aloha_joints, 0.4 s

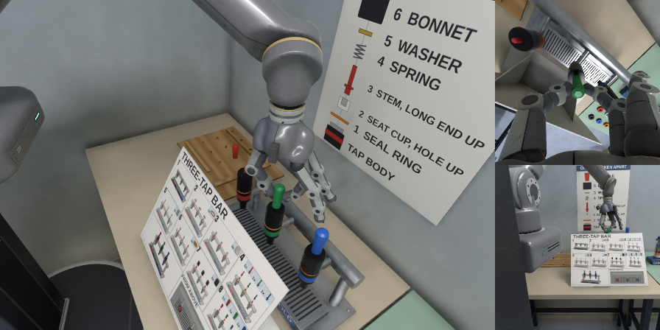R joints -5 44 -32 86 -138 -63 -159, 666 -188 271, 5 -4 -100, 79 -61 6, 16, tips 0 -21 175, 30 103 173, 0 18 177, -30 94 176. Torso joints 886. Camera 473 -584 703, 22 73 -65, 97 -24 6
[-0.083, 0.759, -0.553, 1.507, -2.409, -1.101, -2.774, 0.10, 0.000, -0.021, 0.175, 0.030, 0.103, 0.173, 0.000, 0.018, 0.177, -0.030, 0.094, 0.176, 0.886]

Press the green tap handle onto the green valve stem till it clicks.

[-0.084, 0.756, -0.554, 1.506, -2.409, -1.106, -2.771, 0.12, 0.000, -0.023, 0.175, 0.030, 0.105, 0.173, 0.000, 0.021, 0.177, -0.030, 0.094, 0.176, 0.886]
